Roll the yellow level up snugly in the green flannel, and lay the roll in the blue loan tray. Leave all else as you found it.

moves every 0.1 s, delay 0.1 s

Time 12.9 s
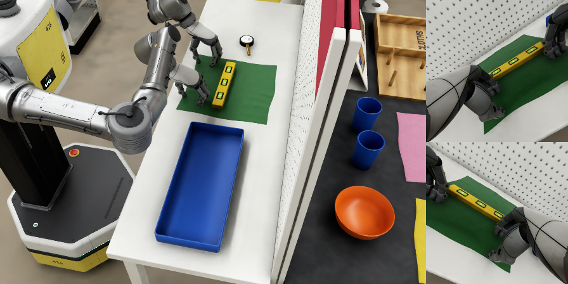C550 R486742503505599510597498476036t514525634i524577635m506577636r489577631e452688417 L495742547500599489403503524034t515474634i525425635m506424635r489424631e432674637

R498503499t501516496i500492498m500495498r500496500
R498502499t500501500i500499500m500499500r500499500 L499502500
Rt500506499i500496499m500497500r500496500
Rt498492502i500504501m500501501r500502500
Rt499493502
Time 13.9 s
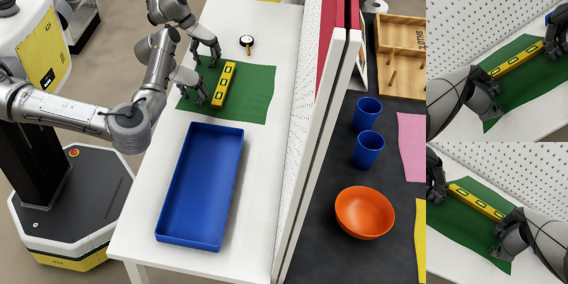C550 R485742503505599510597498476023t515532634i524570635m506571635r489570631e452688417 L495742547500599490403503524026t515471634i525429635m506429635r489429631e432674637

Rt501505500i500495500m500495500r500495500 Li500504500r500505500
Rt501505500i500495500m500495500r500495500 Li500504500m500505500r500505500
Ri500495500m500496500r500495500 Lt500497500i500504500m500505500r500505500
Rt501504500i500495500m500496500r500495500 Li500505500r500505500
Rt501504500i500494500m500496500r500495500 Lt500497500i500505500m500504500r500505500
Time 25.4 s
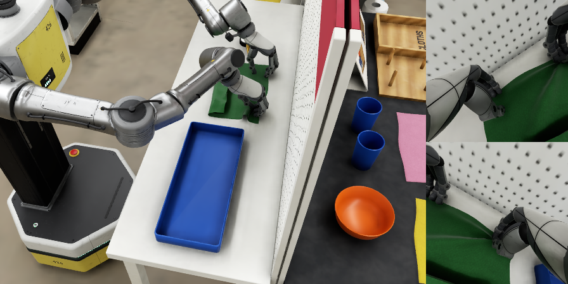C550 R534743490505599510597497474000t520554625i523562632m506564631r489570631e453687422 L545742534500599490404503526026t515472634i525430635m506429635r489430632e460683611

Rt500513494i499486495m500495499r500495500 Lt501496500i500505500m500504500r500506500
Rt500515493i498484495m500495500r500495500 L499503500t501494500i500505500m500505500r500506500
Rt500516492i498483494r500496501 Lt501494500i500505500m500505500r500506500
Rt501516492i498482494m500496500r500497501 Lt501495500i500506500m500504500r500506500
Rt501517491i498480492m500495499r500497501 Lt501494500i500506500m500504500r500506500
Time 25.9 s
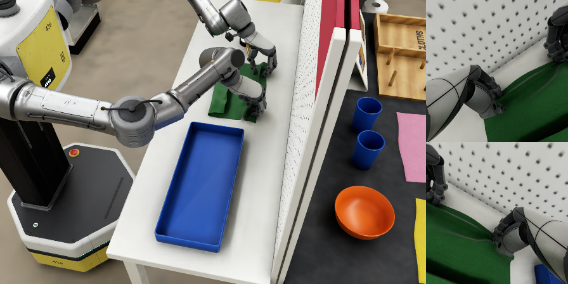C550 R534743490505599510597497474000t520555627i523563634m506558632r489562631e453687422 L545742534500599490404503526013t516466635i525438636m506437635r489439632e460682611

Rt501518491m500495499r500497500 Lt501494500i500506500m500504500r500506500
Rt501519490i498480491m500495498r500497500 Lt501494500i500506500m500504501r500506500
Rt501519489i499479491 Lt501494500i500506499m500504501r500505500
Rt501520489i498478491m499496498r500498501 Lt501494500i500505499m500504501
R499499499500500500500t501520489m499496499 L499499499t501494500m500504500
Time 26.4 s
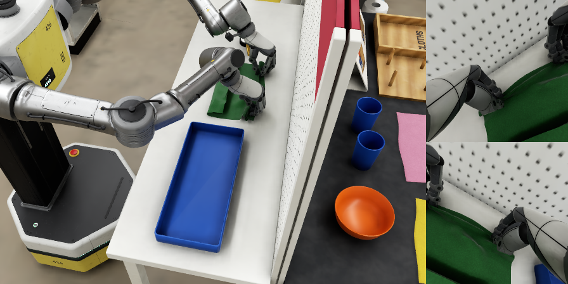C550 R534743490505599510597497474000t520557627i528560634m506554631r489557631e453687422 L545742534500599490404503526000t517460635i526446636m506444635r489448632e460682611

Rt501519489m500496499r500499501 Li499503499m500504500
R499500499t501519489i496477490r500499500 Lt501494498i498504498m500501499
Rt501520488i498476489r500499500 L499500500t501491497i498506498m500502499
Rt501520488m500498499r500499500
Rt501520488i494477490m500497499r500499500 Lt502487496i498506497m500502499
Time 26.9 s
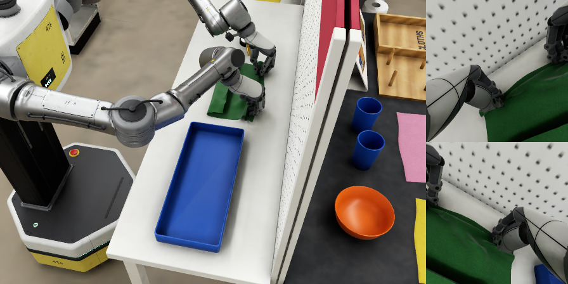C550 R534742490505599510597497475000t520558628i524562635m506551631r489555631e453687422 L546742534500599490404503526000t517459636i526447635m506446635r489449632e460682611

R499501498t501520488i498474489 Lt503472489i495514494m500506497
R499503498t497486507i502498500m500506505r500498500 L499503500t505459480i493522489m499510495
R498503498t498489507i498496500m500503505r500497500 L499504500t506456477i494526487m499512494
Ri498494500m500501504 Lt506457477
R499504498t499495503i499492499m500499502 Lt506458477
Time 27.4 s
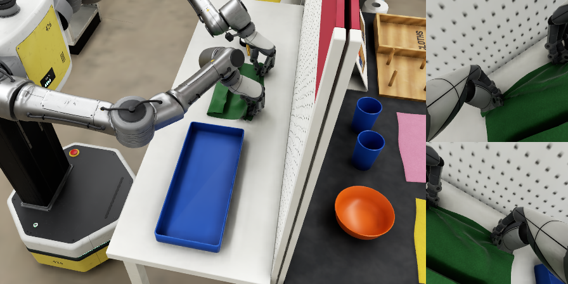C550 R534742490506599510597497475000t519553632i526562637m506551634r489553631e453687422 L545742534500599489404503526000t517456635i525444636m505448635r489449632e460683611

R499505498500501501500t499498502i499490498 L500504500t506459477
R499505499t500503499i498490497m500501501 Lt506459477
Rt502518491i495482493m500496498 Lt506459477
Rt504532481i493474488m499492495 Lt506459477
Rt504535479i493473487m499491495 Lt506459477
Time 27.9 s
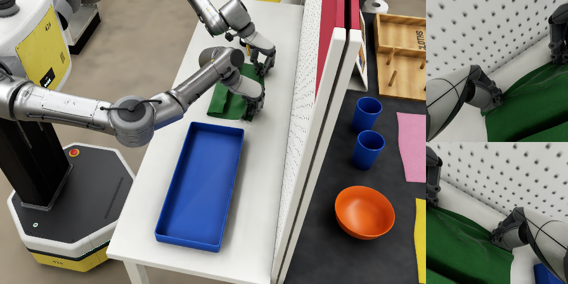C550 R534742490506599510596497474000t519553633i526559637m506548633r489552631e453687422 L545742534500599489404503526000t517456635i526445636m504448634r489449632e460683611

Rt504534480 Lt506459477
Rt504533480 Lt506459477
Rt504533480 Lt506459477
Rt504532480 Lt506459477
Rt504532480 Lt506459477
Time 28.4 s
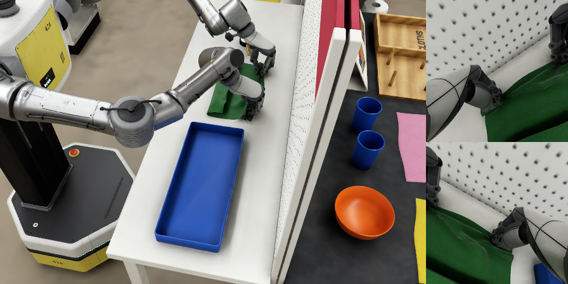C550 R534742490506599510596497474000t519555632i527559637m506544631r489552631e453687422 L545742534500599490404503526000t517456635i526445636m504448634r489449632e460683611

Rt504532480 Lt506459477
Rt504532481 Lt506459477
Rt504532481 Lt506459477
Rt504532481 Lt506459477
Rt504532480 Lt506459477
Rt504532480 Lt506459477
R500504499t504532480 Lt506459477
R503504498t504532480 Lt506459477
R506504497t504532480 Lt506459477
R509503496t504532481 Lt506459477
R510503496t504532481 Lt506459477
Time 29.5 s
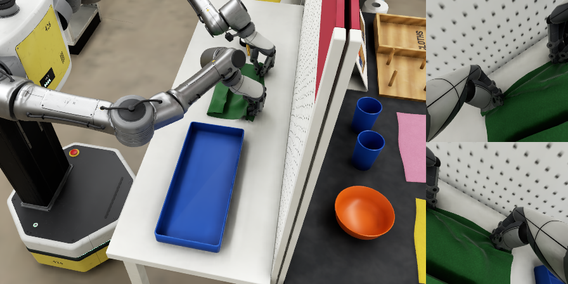C550 R536742489505599510596497474000t519555632i527559637m506544631r489552631e453687423 L545742534500599489404503526000t517456635i526445636m504448634r489449632e460683611

R510504496t504532481 Lt506459477
R508504496t504532480 Lt506459477
R506503496t504532480 Lt506459477
R505503497t504532480 Lt506459477
Rt504532481 Lt506459477
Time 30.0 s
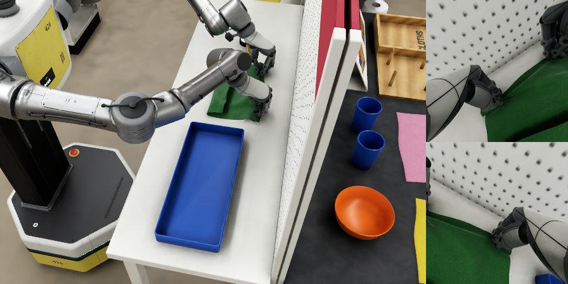C550 R540742488505599510597497474000t519555632i527559637m506544631r489552631e453687425 L545742534500599489404503526000t517456635i526445636m504448634r489449632e460683611

Rt504532481 Lt506459477
Rt504532481 Lt506459477
Rt504532480 Lt506459477
R500502498t503530482i493474488m499497498 Lt506459477
R500498498t501514492i496486494m501507502r500508501 Lt506459477
R499494498t497486500i499504498m502521504r500519502 Lt506459477
R498492498t496477502i499514499m501530504r500522500 Lt506459477
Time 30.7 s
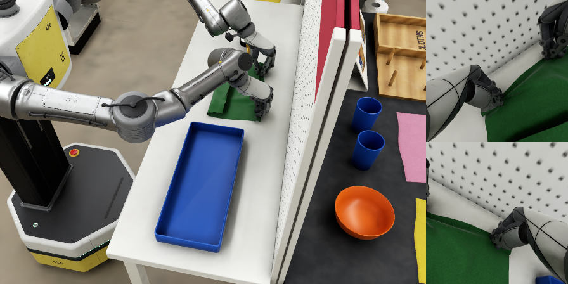C550 R541742488505599510596497474000t519555632i527560637m506545631r489556632e453686425 L545742534500599490404503526000t517456635i526445636m504448634r489449632e460683611

R497493500t495471503i497509498m501524505 Lt506459477
R496496501i499512500m499517503r500508499 Lt506459477
R496499501m499506501 Lt506459477
R496500500m499504500 Lt506459477
R496500500 Lt506459477
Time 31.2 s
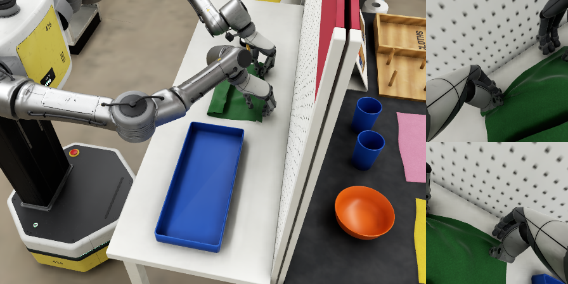C550 R539740488505599510596497474032t515526634i525575636m507574636r489576632e453685424 L546742534500599490404503526000t517456635i526445636m504448634r489449632e460683611

R495500500 Lt506459477
R495500500 Lt506459477
R496500500 Lt506459477
R497500501 Lt506459477
Lt506459477
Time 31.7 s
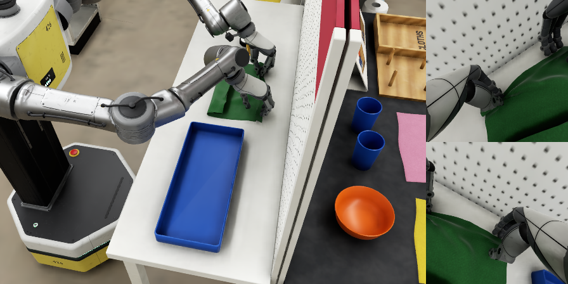C550 R538740489505599510596497474033t514526634i525575636m506575635r489576632e453685423 L546742534500599490404503526000t517456635i526445636m504448634r489449632e460683611

R498500500 Lt506459477
Lt506459477
Lt506459477
R499500499 Lt506459477
R496503500 Lt506459477
R494507500 Lt506459477
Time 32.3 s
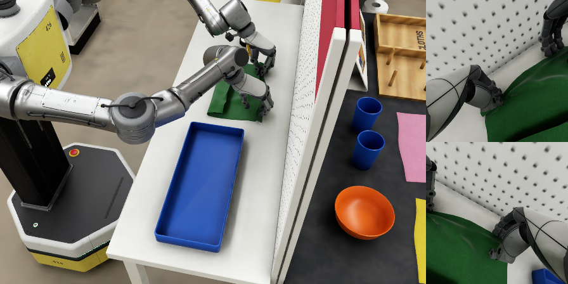C550 R537740489505599510596498474033t514526634i525575636m506575635r489576632e453685423 L546742534500599490404503526000t517456635i526445636m504448634r489449632e460683611

R496508500 Lt506459477
R499506500 Lt506459477
R499505500m500501500 Lt506459477
Lt506459477
Lt506459477
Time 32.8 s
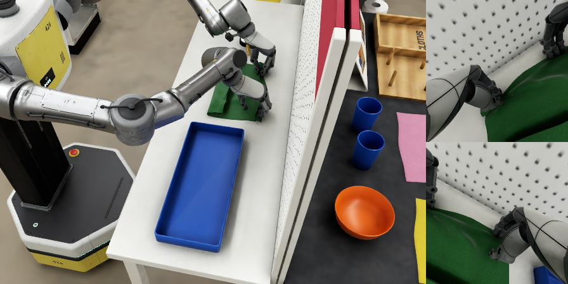C550 R536742489505599510596498474033t515526634i525575636m506576635r489576632e453686423 L545742534500599489404503526000t517456635i526445636m504448634r489449632e460683611

Lt506459477
Rt500501501i500496500m500499501r500497500 Lt506459477
R499505500t501504501i500494500m500496501r500494500 Lt506459477
R498505500 Lt506459477
Rt501506500i500494500m500495500r500494500 Lt506459477
R498506500t501506500i500494500m500495500r500494500 Lt506459477
R498506500t501506500i500494500m500495500r500494500 Lt506459477
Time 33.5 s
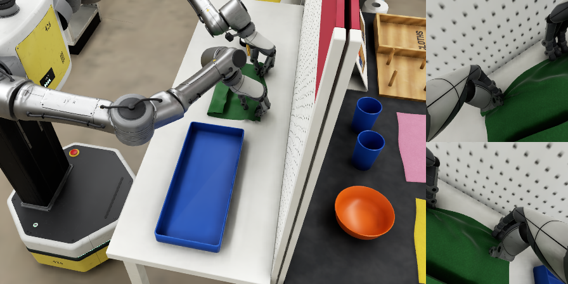C550 R535742489505599510597498474023t515530635i525568636m506571635r489569632e453686423 L545742534500599489404503526000t517456635i526445636m504448634r489449632e460683611

Rt501506500i500493500m500495500r500494500 Lt506459477
R498505499t501506499i500493499m500495500r500494500 Lt506459477
R498505499t501506499i500493499m500495500r500494500 Lt506459477
R498505499t501505500i499494500m500496501r500494499 Lt506459477
R498505500i499496500m500496500r500494499 Lt506459477
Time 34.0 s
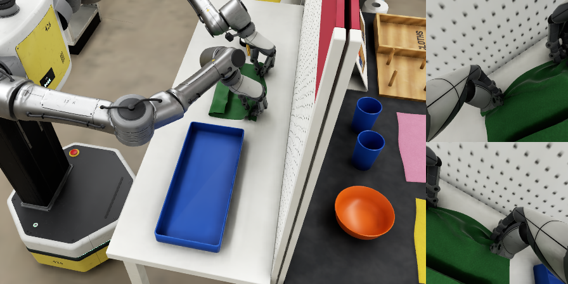C550 R535742490505599510597498474006t516538634i525558635m506562634r489559632e453686422 L545742534500599489404503526000t517456635i526445636m504448634r489449632e460683611

R498505500t501503501i500495500m500496501r500494500 Lt506459477
R498505500t501505500i500495499m500496501 Lt506459477
Rt501505500m500496501r500497500 Lt506459477
Rt501507500m500496501 Lt506459477
Rt500502499m500496500 Lt506459477
